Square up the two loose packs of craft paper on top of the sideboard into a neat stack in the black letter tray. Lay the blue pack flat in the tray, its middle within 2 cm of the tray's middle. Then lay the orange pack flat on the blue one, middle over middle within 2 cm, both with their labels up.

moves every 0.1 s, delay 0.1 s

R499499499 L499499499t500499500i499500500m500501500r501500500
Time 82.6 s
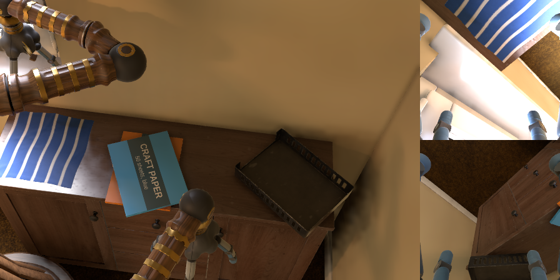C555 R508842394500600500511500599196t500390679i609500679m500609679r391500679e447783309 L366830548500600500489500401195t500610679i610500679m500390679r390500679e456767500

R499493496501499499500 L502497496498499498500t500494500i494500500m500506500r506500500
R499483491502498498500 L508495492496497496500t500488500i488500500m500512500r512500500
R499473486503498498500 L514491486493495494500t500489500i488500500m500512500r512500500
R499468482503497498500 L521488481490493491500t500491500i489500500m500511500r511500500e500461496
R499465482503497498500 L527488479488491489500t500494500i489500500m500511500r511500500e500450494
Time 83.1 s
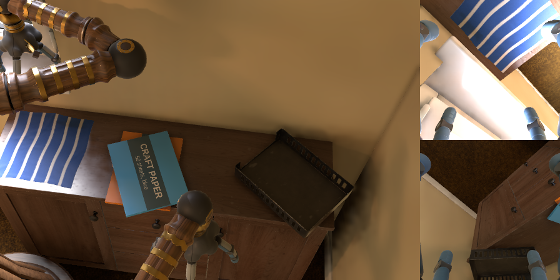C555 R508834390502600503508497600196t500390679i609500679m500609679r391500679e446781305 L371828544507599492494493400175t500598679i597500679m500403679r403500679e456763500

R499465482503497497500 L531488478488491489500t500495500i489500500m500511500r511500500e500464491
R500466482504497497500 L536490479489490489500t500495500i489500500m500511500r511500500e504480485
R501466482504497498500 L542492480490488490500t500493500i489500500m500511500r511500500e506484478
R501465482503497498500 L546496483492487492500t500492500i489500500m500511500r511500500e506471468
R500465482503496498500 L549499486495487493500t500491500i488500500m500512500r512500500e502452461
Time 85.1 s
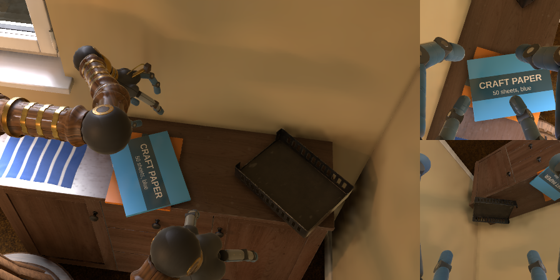C555 R511765355518594529483474595196t500390679i609500679m500609679r391500679e432750274 L467835517555583509571460441100t500560679i560500679m500441679r441500679e455734420

hold
L500500502501499499500
hold
R498499501
hold
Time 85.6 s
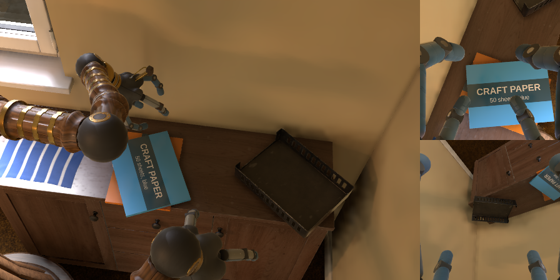C555 R511765355518594530482473595196t500390679i609500679m500609679r391500679e432750273 L471836515557581514572458445100t500560679i560500679m500440679r440500679e454734415

L498499500
R497498500 L497499501
R497498501
hold
hold
hold
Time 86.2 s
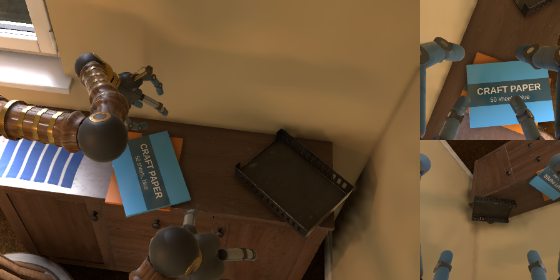C555 R511764355518594530482474595196t500390679i609500679m500609679r391500679e432750273 L470835515557581514572458445100t500560679i560500679m500440679r440500679e454734415

L499500500
R498503500e502504503 L499503500e499505498
R498509500e502510503 L499509500e499511498
R499516500e502517503 L499516501e500518499
R499522501e502522503 L499522501e501523499
R499525501e502524502 L499525500e501525499
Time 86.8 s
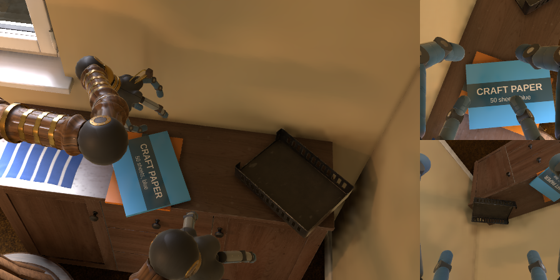C555 R511768355518594529482474595196t500390679i609500679m500609679r391500679e431754273 L470840515557581514572458445100t500560679i560500679m500440679r440500679e454738415

R499521500e502522502 L499522500e500523499
R498518500e502520503 L499519500e500521499
R497515501e502517503 L498515501e499518498
R498517501e502519503 L498517501e499519498
R499519500e502521504 L499520500e499521498
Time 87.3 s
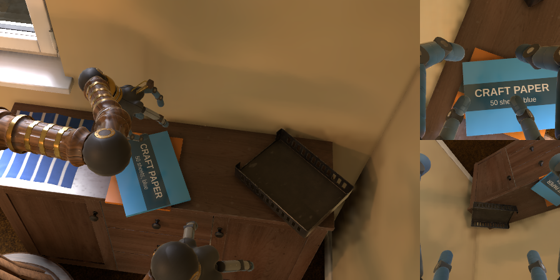C555 R511780356518594530482474595196t500390679i609500679m500609679r391500679e431765273 L470851515557581514572458445100t500560679i560500679m500440679r440500679e454750415

R499521500e502522503 L499521500e499522498
R499521501e502522503 L499521500e500523499
R498519501e502521503 L499520500e500521499
R498518501e502519503 L499518501e500520499
R498516500e502518503 L499516501e499518498
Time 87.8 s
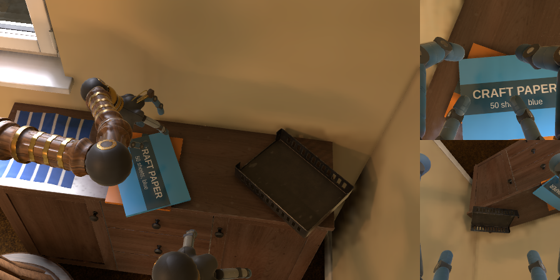C555 R511792356518594530482474595196t500390679i609500679m500609679r391500679e431777273 L470863515557581514572458445100t500560679i560500679m500440679r440500679e454761415

R499511500e502515504 L499511500e497514498
L499505500
hold
hold
hold
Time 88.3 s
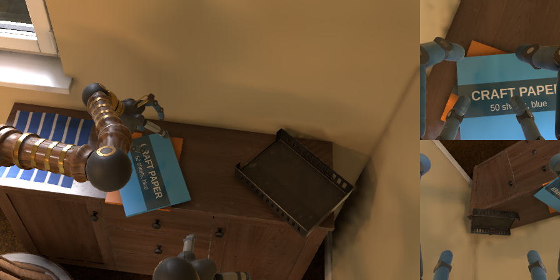C555 R511796355518594530482473595196t500390679i609500679m500609679r391500679e432782273 L470868515557581514572458445100t500560679i560500679m500440679r440500679e453767415

hold
L502506509499499497500
L505512518498497494500
L506517526497495493500
L508520529497495491500
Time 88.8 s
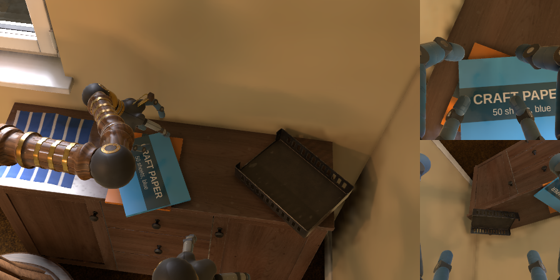C555 R511797355518594530482473595196t500390679i609500679m500609679r391500679e431782273 L471870519560579514572455447100t500560679i560500679m500440679r440500679e456770420

L508521530497494490500
L508520528497494490500e511520539
L506518522497496492500
L504516515498497495500
L502515508499498497500
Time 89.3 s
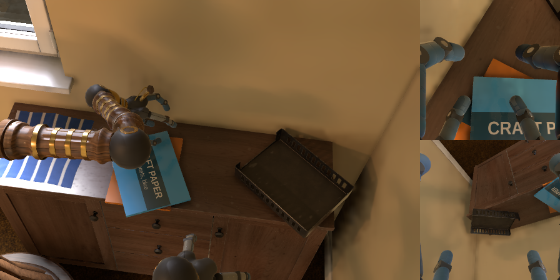C555 R511797356518594530482474595196t500390679i609500679m500609679r391500679e431782273 L476880533570570516568442456100t500560679i560500679m500440679r440500679e463781440

L500515503
L499516501
L499515500
L498515500
L498513500
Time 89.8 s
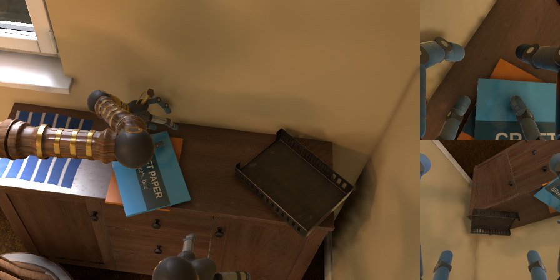C555 R511797356518594530482474595196t500390679i609500679m500609679r391500679e432782273 L478890536572567517567438459100t500560679i560500679m500440679r440500679e464788445

L499508500
Le500500500
Lr497495501
Lr495494502
hold
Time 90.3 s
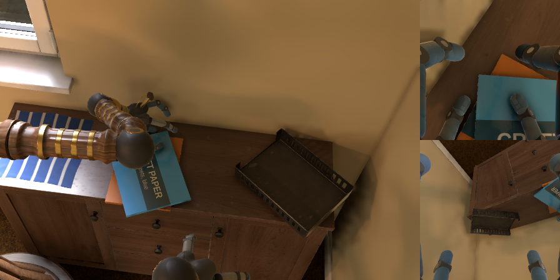C555 R511797355518594530482474595196t500390679i609500679m500609679r391500679e432782273 L477893536572567516567438459100t500560679i560500679m500440679r444504677e465791446

L500504500r494493502
L500507500r493493502
Lr492491502
R499500501 Lr490491503
Lr488490503
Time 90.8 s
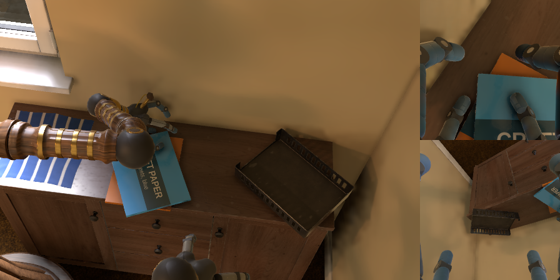C555 R511797355518594530482473595196t500390679i609500679m500609679r391500679e432782273 L477894536572567515567438459100t500560679i560500679m500440679r446505677e465791447

Lr487489503
L501503501r486488504
L501498501r485487504
L502492499r484486503
L505494494r485487502
L508498489502500500500
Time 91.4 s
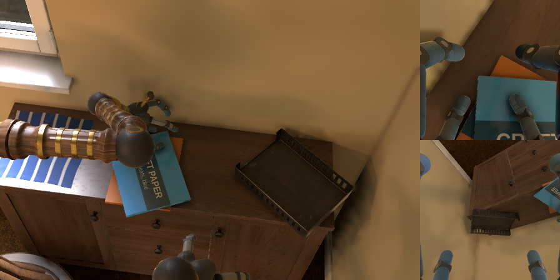C555 R511797356518594530482474595196t500390679i609500679m500609679r391500679e432782273 L478892536572567516567438460100t500560679i560500679m500440679r441499680e465789446

L512500486r487494501
L516501484r486495501
L518502484
L518502485r487497501e496493481
L518502485e496492481
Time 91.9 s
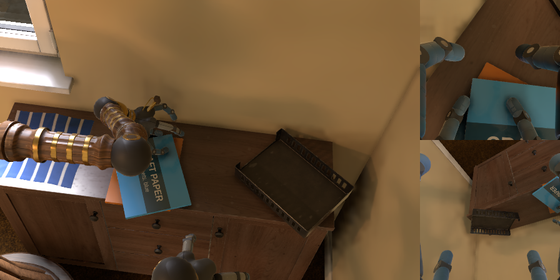C555 R510797355518594530482474595196t500390679i609500679m500609679r391500679e432782273 L484891529572567516567438459101t500560679i560500679m500440679r440493679e463786437

L518502485m499501500r488498501e496494480
L516502486r488499501e496496482
L514502489r489500501
L509502493r490501501
L503502497r490502501
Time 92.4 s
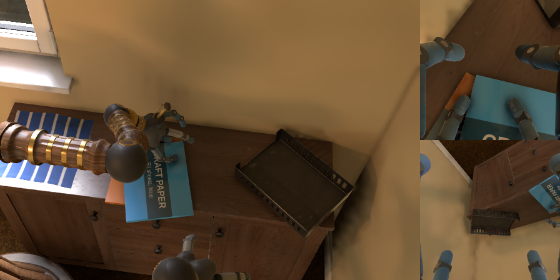C555 R511797355518594530482474595196t500390679i609500679m500609679r391500679e431782273 L492891523572567516567438459100t500560679i560500679m500440679r438494679e461782430

Lm499500500r492502501
Lr493503501
L501501498r494502501
L506501494r496502500
L512501491r497501500
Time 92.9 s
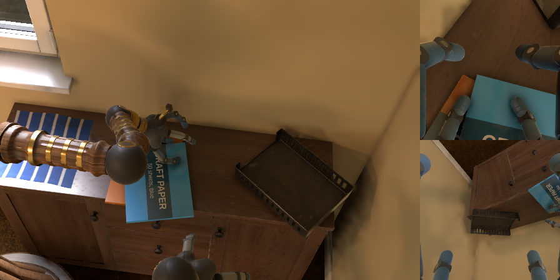C555 R511797356518594530482474595196t500390679i609500679m500609679r391500679e431782273 L494891522572567517567438459100t500560679i560500679m500441679r435499679e461782429

L516501488r499500500
L517500487m498500500r500499500
L518500486r502498500
L518500487m497500500r503498500
L518500487r503498500e496495491
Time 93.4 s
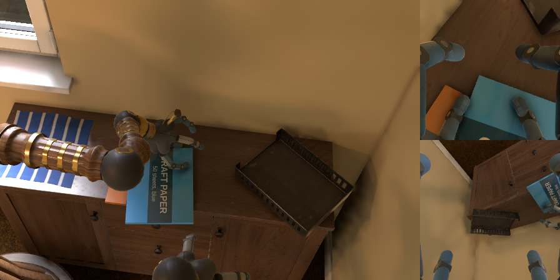C555 R511797356518594530482474595196t500390679i609500679m500609679r391500679e431782273 L502891516572567517567439458100t500560679i560500679m501440679r435501679e459781423

L517500487m497500500r503498500
L515500489r503498500
L514499491
L508499494r502499500
hold
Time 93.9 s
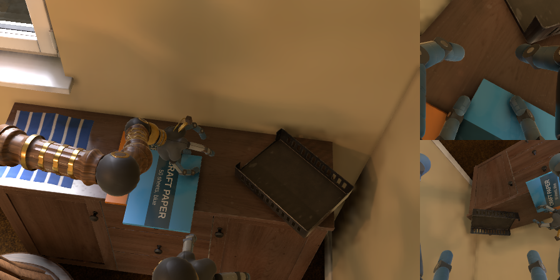C555 R511797355518594530482474595196t500390679i609500679m500609679r391500679e431782273 L512892510572567517567439458100t500560679i560500679m499440679r440499679e457778418

Lm498500501
hold
L499498501t500498500i498500500m500503500r503501500
L499488500t500492500i492500500m501509499r509501500
L498478497500498500500t500488500i488500500m501513499r512501500
L492475488501492500500t500488500i488500500m501513500r512500500e483486467
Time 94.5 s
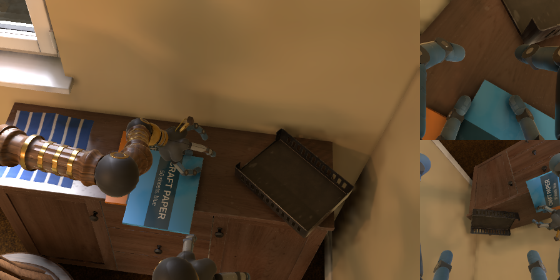C555 R511797356518594530482474595196t500390679i609500679m500609679r391500679e431782273 L512890510572567517567439458095t500557679i558500679m499442679r443500679e457776417

L487476479501486501500t500488500i488500500m501512500r513500500e473487449
L485479472502482501500t500497499i496500499m500504499r505500498e467477450
L484482469503481501500t500487495i480500493m500519493r520500492e464469456
L482487468503481501500t500497500i497500500m500504500r503500500
L482489466502481501500t500499502i499500502
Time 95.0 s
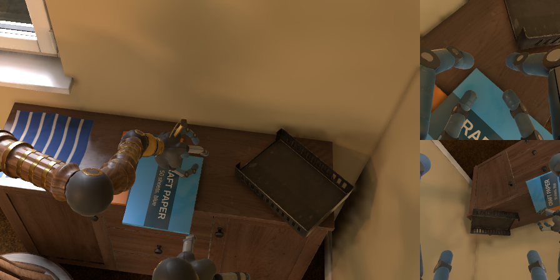C555 R511797355518594530482473595196t500390679i609500679m500609679r391500679e431782273 L506878499565567535576440475063t500542677i541500677m500459677r461500677e443764396

L482492464503481500500t500500501i499500501m500502501r501500501
L482494462504481500500t500484493i477500490m500522490r522500490
L482498460504481500500t500500501i501500501m500498501r498500501
L482500459505481499500
L482503459506481499500t500510504r485500506
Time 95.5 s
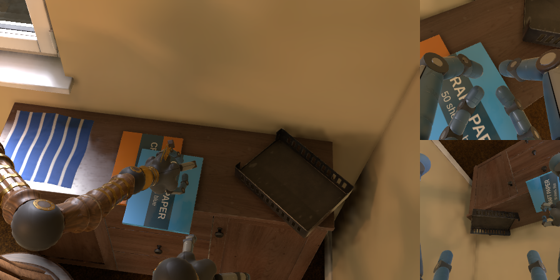C555 R511797355518594530482473595196t500390679i609500679m500609679r391500679e432782273 L497874482551565556580441496037t500531675i527500673m500474673r474500673e419760372

R499499502 L483506459506481499500
L485508461507482499500t500501500
L486509462508482500500
L486510464508482500500e483538486
L486511466508483500500e490537491
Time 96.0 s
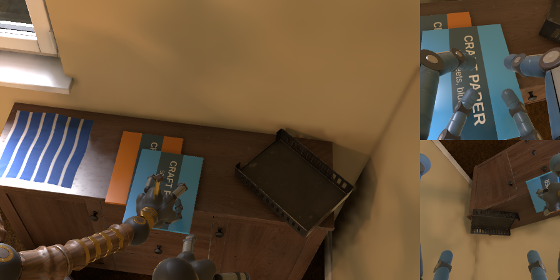C555 R511797355518594530482473595196t500390679i609500679m500609679r391500679e432782273 L487876458527556578576438518060t500540679i539500679m500461679r460500679e397777354

L487511468509483501500e499537496
L488512470509483501500e506537500
Re501502501 L489512473509483501500e513536504
L490512475510483502500e519536508
L491513477510483503500e524536512
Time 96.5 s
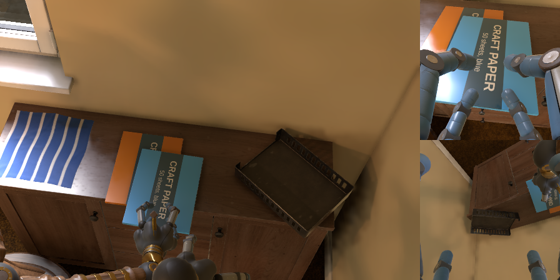C555 R511797355518594530482473595196t500390679i609500679m500609679r391500679e432782274 L480881443503544590569434530060t500540679i539500679m500461679r460500679e395795352

L491514479509484504500e527535515
L492517481510485504500e529537519
L493522484511487504500
L495531490513491505500
L497537495514495505500
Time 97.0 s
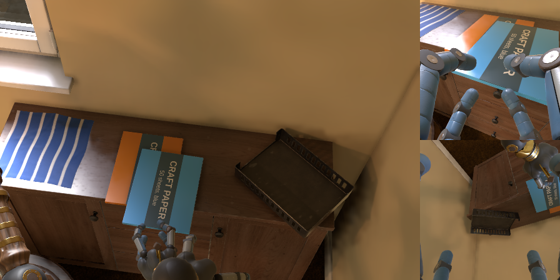C555 R511797355518594530482474595196t500390679i609500679m500609679r391500679e432782274 L475889429474523594563431535060t500540679i539500679m500461679r460500679e406814359

L498535500512498504500
L498527501509499503500
L497515502
L498505502501500501500
hold
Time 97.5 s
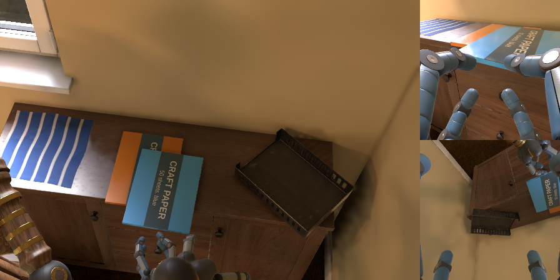C555 R511797355518594530482473595196t500390679i609500679m500609679r391500679e432782274 L474903427469504595566429525060t500540679i539500679m500461679r460500679e413837371

L499500502
hold
hold
L499500502
L499500502
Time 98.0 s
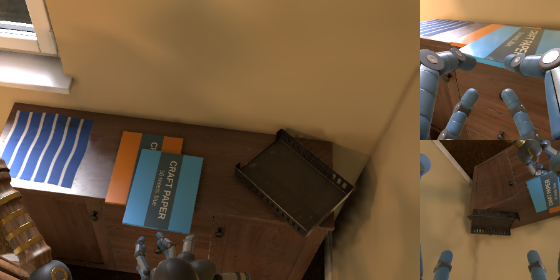C555 R511797355518594530482473595196t500390679i609500679m500609679r391500679e432782274 L474904427469503595567429524060t500540679i539500679m500461679r460500679e413837371

hold
hold
L501499512e508500505
L503499522e510499506
L504499528
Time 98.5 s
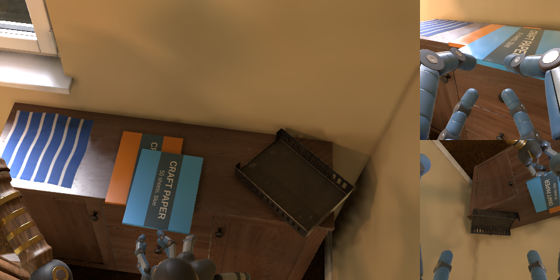C555 R511797355518594530482473595196t500390679i609500679m500609679r391500679e432782274 L474904431469503595567429524060t500540679i539500679m500461679r460500679e414837371

L504499529t500497500i497500500m500503500r503500500
L504499529500500500500t500495500i495500500m500505500r505500500
L505500529t500495500i494500500m500505500
L504500527t500495500i494500500m500505500r505500500
L503499523t500495500i494500500m500505500r505500500
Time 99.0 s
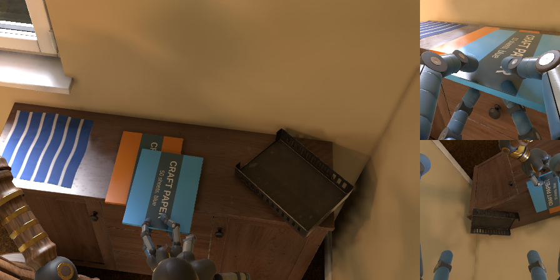C555 R511797355518594530482473595196t500390679i609500679m500609679r391500679e432782273 L477904446468503595567430525050t500535679i535500679m500465679r465500679e417837374

L501499514t500495500i494500500m500505500r505500500
Lt500495500i494500500m500505500r505500500
Lt500495500i494500500m500505500r505500500
Lt500495500i494500500m500506500r505500500
Lt500495500i494500500m500506500r505500500
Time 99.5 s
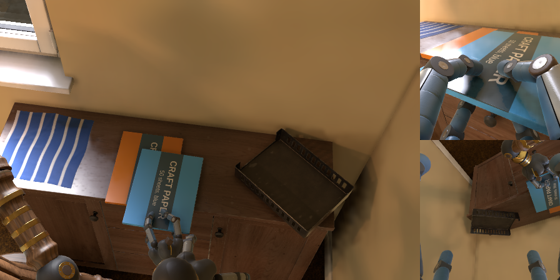C555 R511797355518594530482473595196t500390679i609500679m500609679r391500679e432782273 L478904450468503595567430525036t500527679i526500679m500472679r472500679e417838374

Lt500495500i494500500m500506500r505500500
Lt500495500i494500500m500506500r506500500
Lt500495500i498500499m500506500r506500500
Lt500500499m500506500r506500500
Lt500501499m500506499r506500499
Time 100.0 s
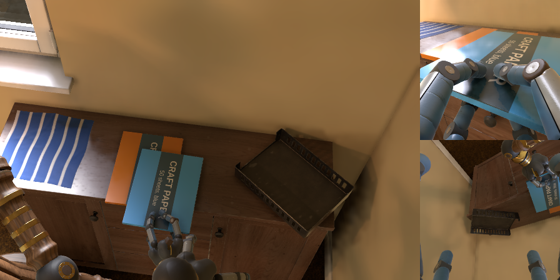C555 R511797355518594530482473595196t500390679i609500679m500609679r391500679e432782273 L478903450468503595567430524021t500521680i521500680m500480680r479500679e417838374

L499499502m500501499r506500499
L499493501t500494498i491499496m500509495r508500496e505495501
L500486501t500482491i474499485m501525484r523501485
L499480501t500475485i464499476m501537474r535501474
L499475501t500475483i464498473m503538471r538503470
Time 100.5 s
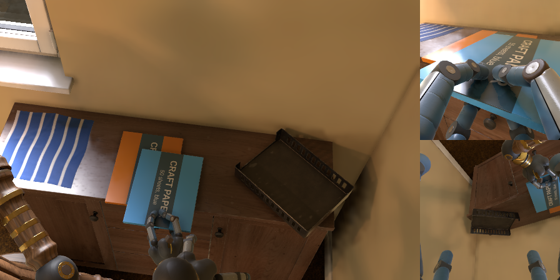C555 R511797355518594530482473595196t500390679i609500679m500609679r391500679e432782273 L478900451468503595567430525012t500517677i515503677m497486677r485497678e417835373

L499467501t500474481i467494473m504540467r540504467
L499460500t500474481i466491472m504541466r541505466e499476489
L499457500m502540466r540507466
L499459501i465488472r539509468
L499467501i465486471m499540467r537511469
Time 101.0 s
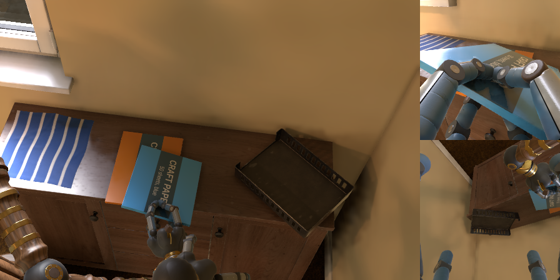C555 R511797355518594530482473595196t500390679i609500679m500609679r391500679e432782273 L478881451469505595566430525008t500515676i513508675m501488676r488493676e414823366

L500476501i465484471r537513469
L500487500t500476482i464483470m497539467r537509468
L499495501
Lt500477483r537508468
Lt500477484i465482471m496540467r537508469
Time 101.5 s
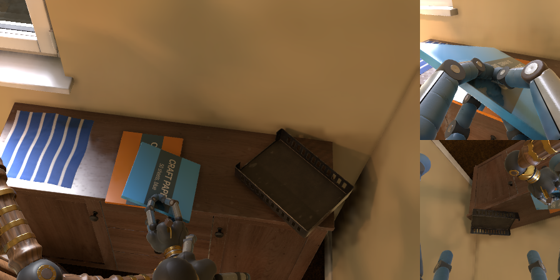C555 R511797355518594530482473595196t500390679i609500679m500609679r391500679e432782273 L478873450468505595567430526007t500515675i513509675m502488676r489492675e412816363

hold
L499499501502499499500t500478485i465481471
L499492501502500499500e504498502
L500481503i465480471
L502471507500505499500
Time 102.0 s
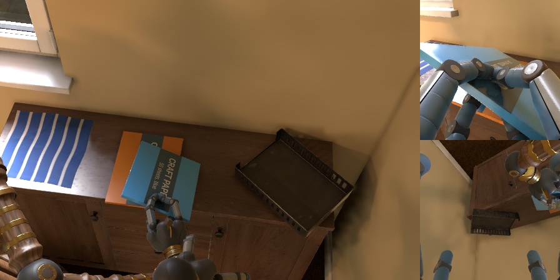C555 R511797355518594530482473595196t500390679i609500679m500609679r391500679e432782273 L478872451468504595566430525007t500514675i513509675m502487676r489491675e412816363

L505466514497512497500t500479485i465479470m495540466
L509463518495516496500e476468483
L511464520494517496500i465478470
L514467521494518496500
L517470521495518497500t500480486i465477470
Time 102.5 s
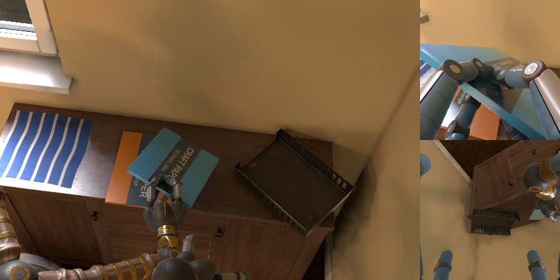C555 R510797355518594530482473595196t500390679i609500679m500609679r391500679e432782273 L484854459492515598568428517007t500514675i513508675m502487676r489491675e403799356

L520472520496518497500
L524475520496519497500i466475471m494540466
L528479519497519497500t500476482i467478472m495541466
L532483519498519497500t501481487i466475471m494540466
L536488520499520497500
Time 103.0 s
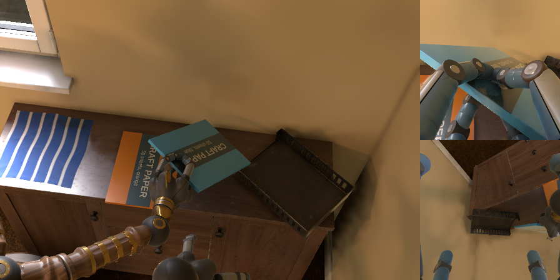C555 R511797355518594530482473595196t500390679i609500679m500609679r391500679e432782273 L498842470525524594568427501007t500514675i513508675m502487676r489491675e397787353

L540493520500520496500
L542498518500519495500t501480486
L544501517501519495500t500476482i467477473m494541466
L545505518502520495500t501481487i467475472m493540466
L545509518502520495500t501481487
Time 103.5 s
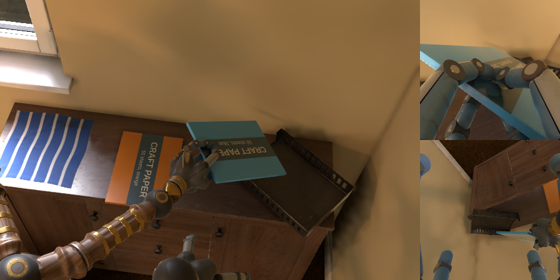C555 R511797355518594530482473595196t500390679i609500679m500609679r391500679e432782273 L523840479556524579561423480007t500514675i513508676m502487676r489491675e405793357

L544511517501520494500t501481486
L543513517501520494500t501480486e527562528
L541515518501520494500e526567534
L539516519500519493500e524571541
L536517519499519493500t501480486i467474473m492540467e522569546
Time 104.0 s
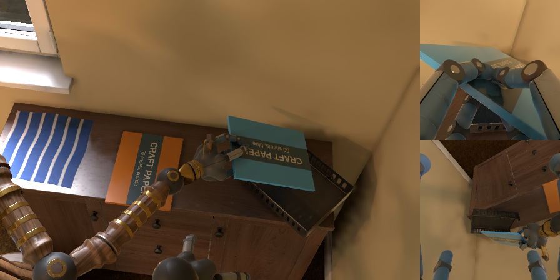C555 R511797355518594530482473595196t500390679i609500679m500609679r391500679e432782273 L545847487580519558547420461007t500514675i513508675m501487676r489491675e420819369

L532517519499520494500e521564552
L529517519499520494500e520558556
L525517520499520494500e519550559
L521517520498520495500t501479485i468474473m491540467e519541561
L518516521498520495500
